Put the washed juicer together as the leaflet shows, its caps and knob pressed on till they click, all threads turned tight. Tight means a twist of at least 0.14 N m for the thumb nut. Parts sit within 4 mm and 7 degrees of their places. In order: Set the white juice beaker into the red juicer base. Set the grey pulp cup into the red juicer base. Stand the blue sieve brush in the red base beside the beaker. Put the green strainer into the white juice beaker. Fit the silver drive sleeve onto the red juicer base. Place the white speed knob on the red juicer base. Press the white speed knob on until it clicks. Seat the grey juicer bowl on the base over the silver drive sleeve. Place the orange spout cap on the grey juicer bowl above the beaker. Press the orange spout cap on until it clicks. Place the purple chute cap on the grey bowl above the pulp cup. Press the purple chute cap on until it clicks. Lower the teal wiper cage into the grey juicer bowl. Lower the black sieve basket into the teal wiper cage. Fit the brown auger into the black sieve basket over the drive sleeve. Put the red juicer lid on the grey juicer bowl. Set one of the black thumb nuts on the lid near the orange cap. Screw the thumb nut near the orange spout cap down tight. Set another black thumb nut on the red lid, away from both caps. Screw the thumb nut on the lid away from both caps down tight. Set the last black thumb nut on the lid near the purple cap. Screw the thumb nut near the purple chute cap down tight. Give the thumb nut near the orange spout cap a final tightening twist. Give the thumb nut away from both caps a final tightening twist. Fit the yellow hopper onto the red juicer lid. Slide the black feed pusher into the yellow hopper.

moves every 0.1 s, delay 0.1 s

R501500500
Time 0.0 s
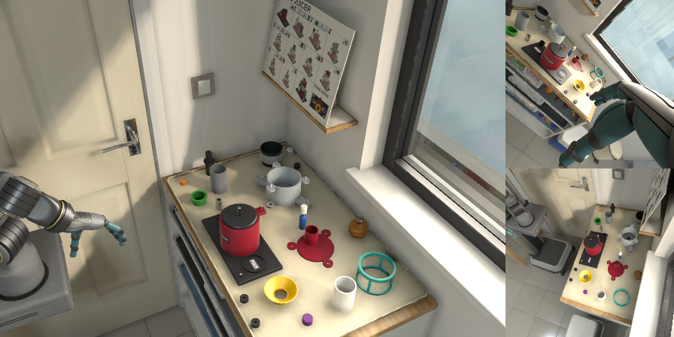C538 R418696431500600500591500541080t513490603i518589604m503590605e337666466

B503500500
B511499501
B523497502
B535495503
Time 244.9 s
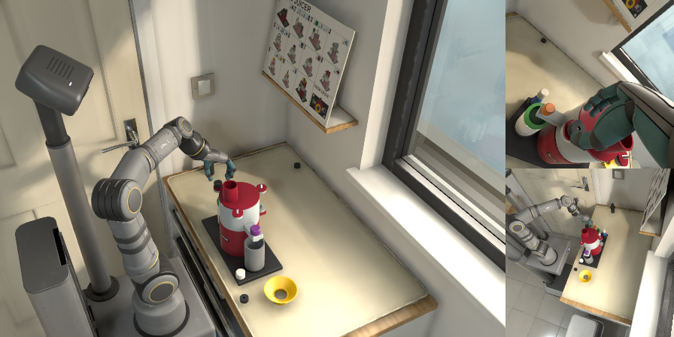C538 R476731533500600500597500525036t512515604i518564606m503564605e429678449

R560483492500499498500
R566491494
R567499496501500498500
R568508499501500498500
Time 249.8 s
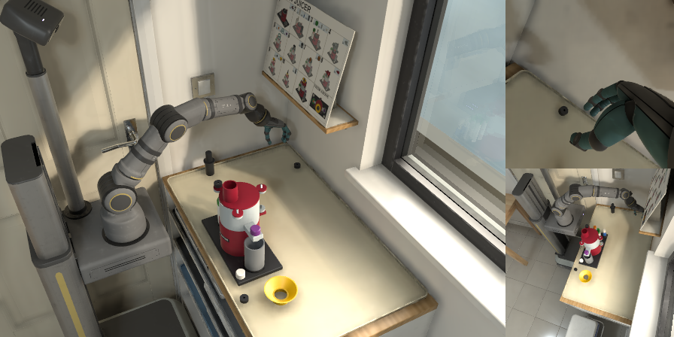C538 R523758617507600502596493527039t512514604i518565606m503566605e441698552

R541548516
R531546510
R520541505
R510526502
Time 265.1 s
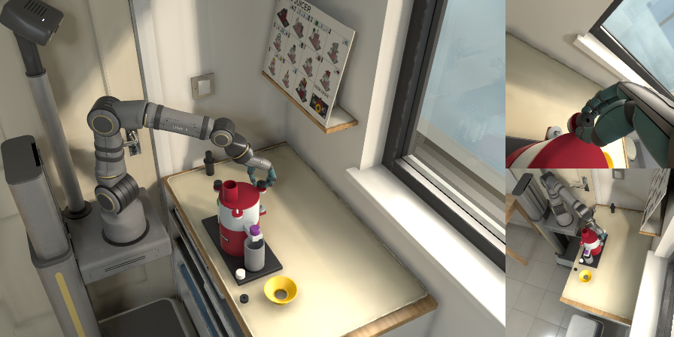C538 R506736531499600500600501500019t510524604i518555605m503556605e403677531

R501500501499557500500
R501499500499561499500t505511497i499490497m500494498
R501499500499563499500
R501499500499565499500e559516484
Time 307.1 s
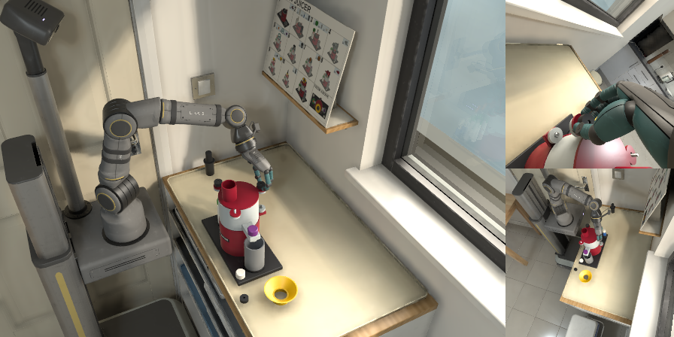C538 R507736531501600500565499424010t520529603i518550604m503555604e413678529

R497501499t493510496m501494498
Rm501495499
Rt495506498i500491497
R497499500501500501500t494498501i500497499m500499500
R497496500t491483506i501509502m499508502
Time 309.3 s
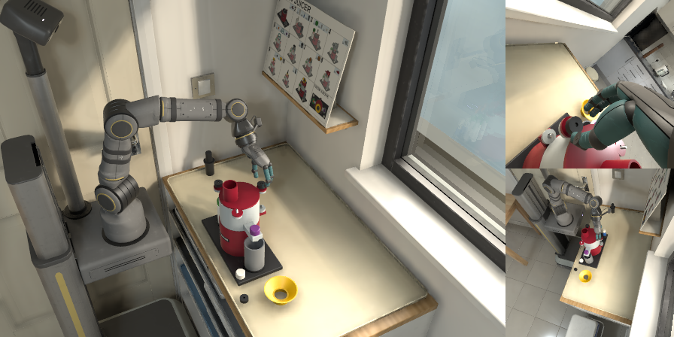C538 R507731530501600500562500422036t512515605i517563605m503563605e413679529

R497483486500481501500
R495481478500471501500
R495485475500466501500
R496491471500464500500
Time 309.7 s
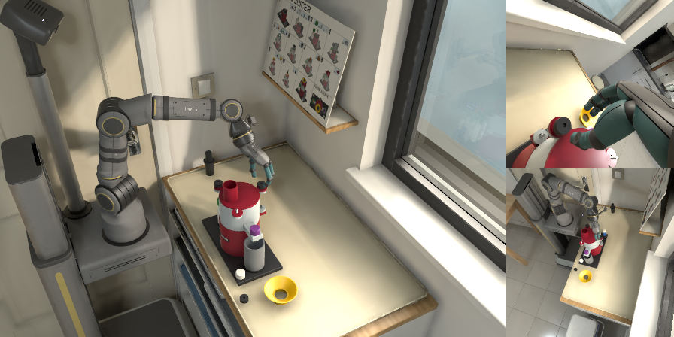C538 R506727526499600500576501435038t512514605i518565605m503565605e407678530

R497496470500463499500
R497502468500462499500
R497506467500462499500
R497511466500462500500
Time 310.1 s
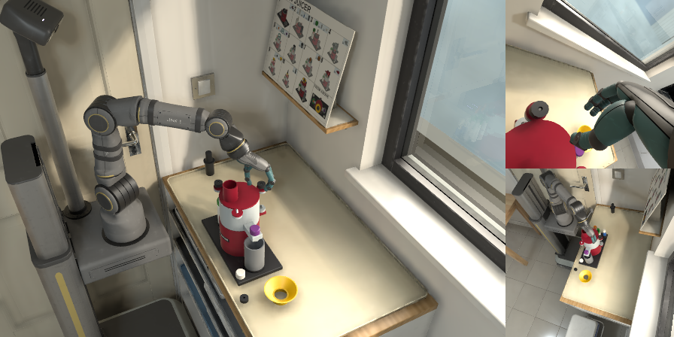C538 R504725516500600500597500475039t512514605i518565605m503565605e401677532

R496515466500461500500
R496519466500461500500
R495523465500461499500
R495527465500462499500
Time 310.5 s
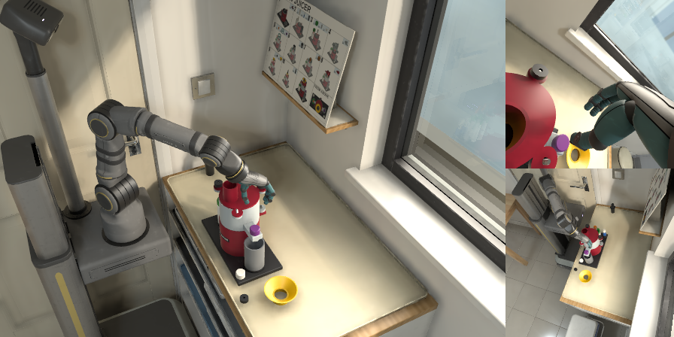C538 R503729505499600500599500516039t512514605i518565605m503565605e406678526

R494531464500462500500
R493535464499462500500
R493539464499462500500e532523457
R492543464500462500500
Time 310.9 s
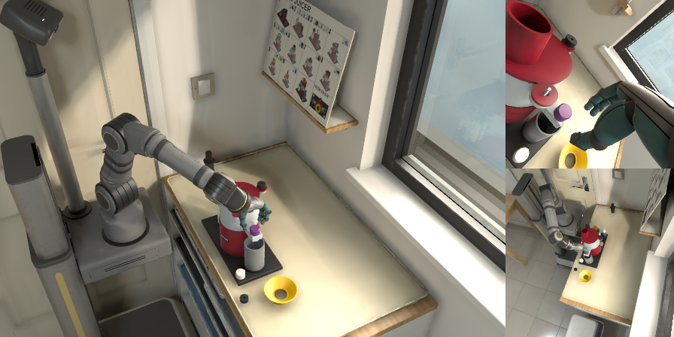C538 R500740491500600500577500564039t512514605i518565605m503565605e418682514

R491546464500462500500
R491551466500463500500
R491555469500465500500
R493559474500470500500
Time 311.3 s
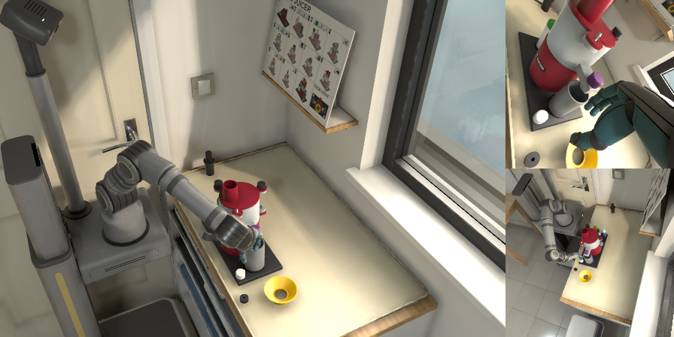C538 R497757477500600500540500592039t512514605i518565605m503565605e429693498

R494560479500476500500
R497552487499484500500
R498540493
R499523498499497500500
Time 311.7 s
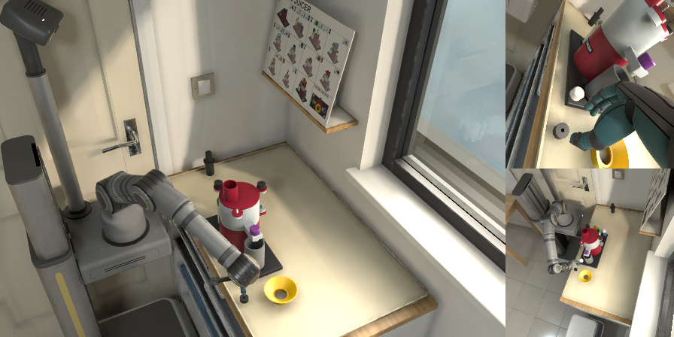C538 R495778469500600501509499600039t512514605i518565605m503565605e438708489

hold
hold
hold
hold
hold
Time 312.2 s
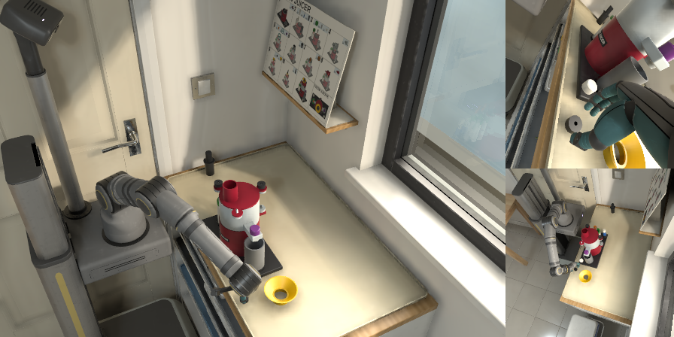C538 R495784468500600500506500600039t512514605i518565605m503565605e439711488

hold
R501499501
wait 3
R499506501
R498512502
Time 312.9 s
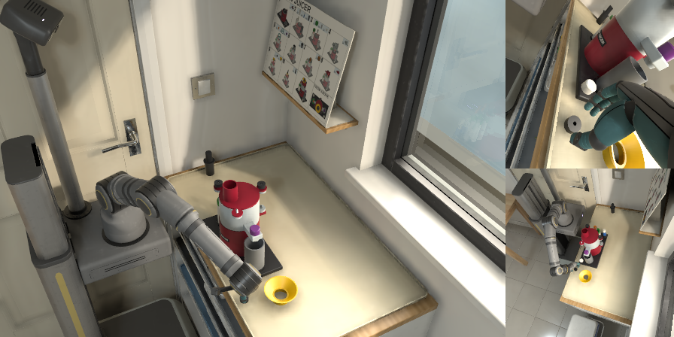C538 R495783469500600500506500600039t512514605i518565605m503565605e439711488

R498515502
R500513501
R500508501
hold
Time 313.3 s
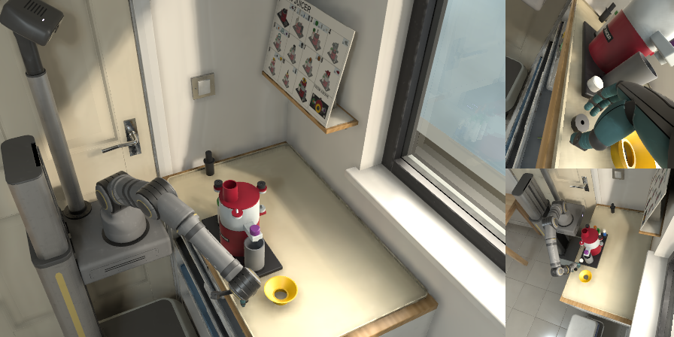C538 R494788469500600500506500600039t512514605i518565605m503565605e439712487

R500501501
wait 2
R501501500t500506500i500495500m500494500
R501502499t500512500i500489500m500489500
R501502499t500512500i500488500m500488500
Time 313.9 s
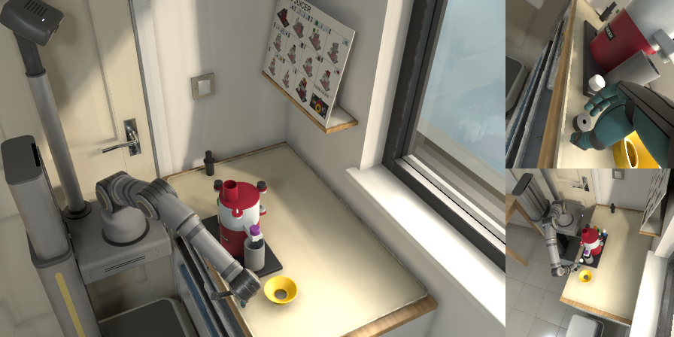C538 R494789469500600500506500600034t512516605i518563605m503563605e439712487

R501501500t500512500i500488500m500488500
Rt501502499i500499499m500500499
R500498501t501506498i500498499m500501499
R500485501t502511496i500496498m500501498
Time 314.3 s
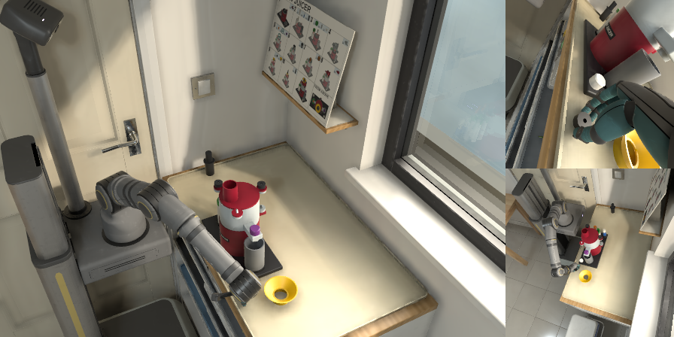C538 R495789469500600500506500600021t512522605i518556606m503555606e440713487

R500468501t501510497m500499499
R500452503500502500500t501510497i500492498m500496499
R500444505500503500500i499491498
R499440509500505500500
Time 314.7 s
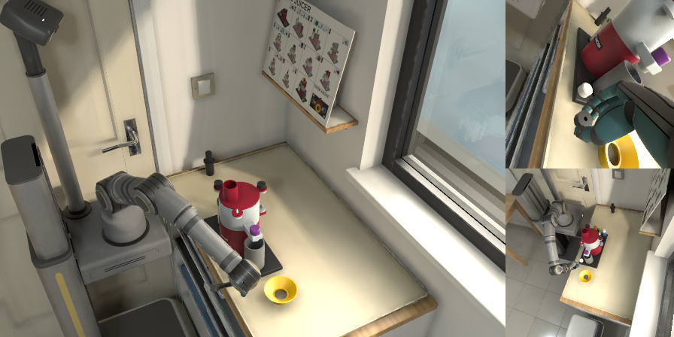C538 R495780469500600500507500600019t513524604i518557605m503556605e438709489

R498439512500506500500
R497440516500509500500
R497442520500512500500
R496444525501515500500
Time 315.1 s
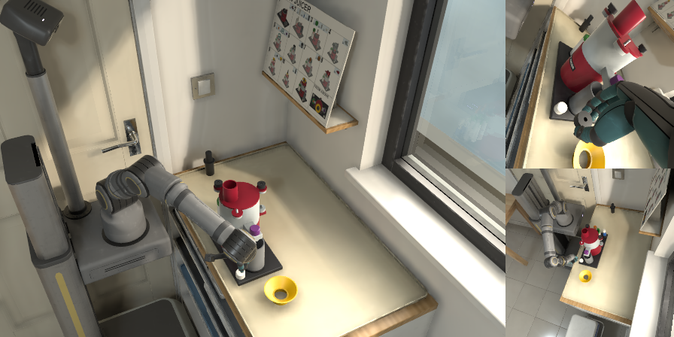C538 R494756474500600499516500599019t513524604i517556605m503555605e433699494

R496446528501517500500
R494448533501521500500
R493452538500524501500
R493462545500527500500
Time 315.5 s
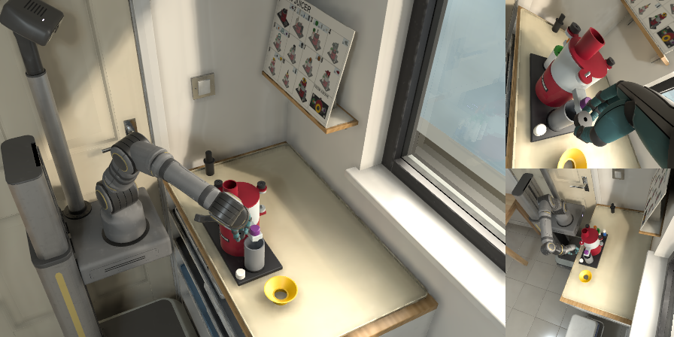C538 R492737484500600500538500592019t513524604i517556605m503555605e424688504

R493474549501527500500
R495491545501523500500
R497504536501516500500
R499508521500509500500
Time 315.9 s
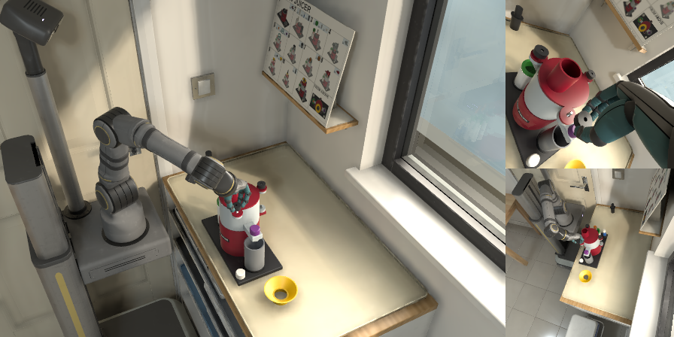C538 R489729500500600500565500576019t513524604i517556605m503555605e411679519

R500505509
hold
hold
hold
hold
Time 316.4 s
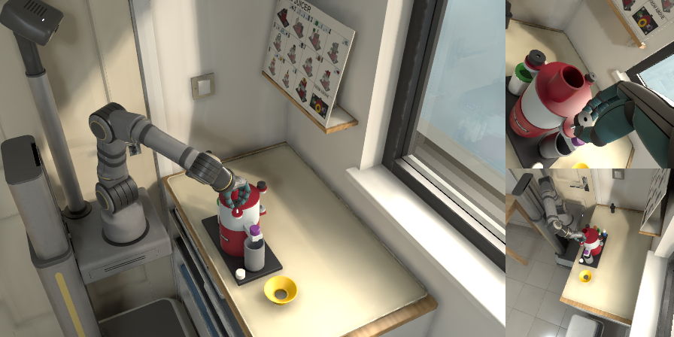C538 R489730504500600500569500573019t513524604i517556605m503555605e407678524

hold
R501501500t500510498
hold
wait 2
R501502499502500502500
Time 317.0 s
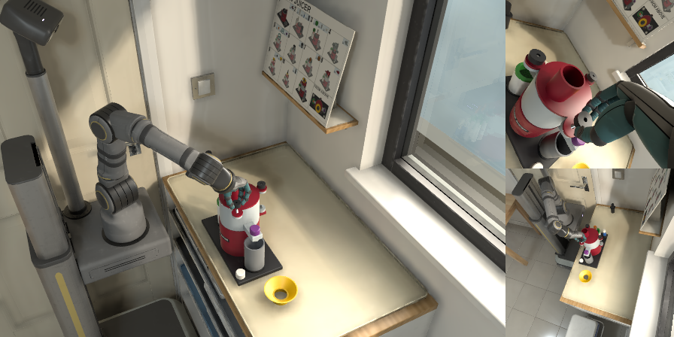C538 R489731504500600500569500573019t512524604i517556605m503555605e407678523

R502504499504500503500
R502506498505500504500
R501507499
R501508500502500501500
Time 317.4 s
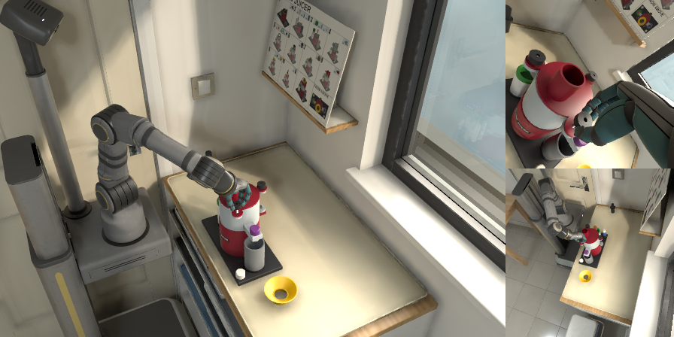C538 R489732504497600504569499573019t512524604i517556605m503555605e409678522

R501509500
R501506500
hold
hold
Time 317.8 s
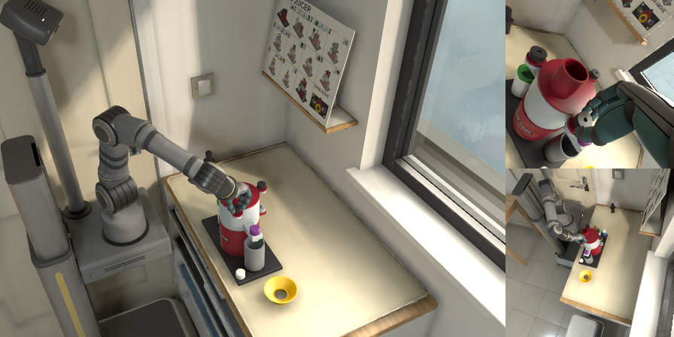C538 R489735503496600506569498573019t512524604i517556605m503555605e410679521

R500501501499511500500t501511497i500491498
R500501501499524500500t502513496i500490497
R500501501498542500500
R500502501498555500500m501497499
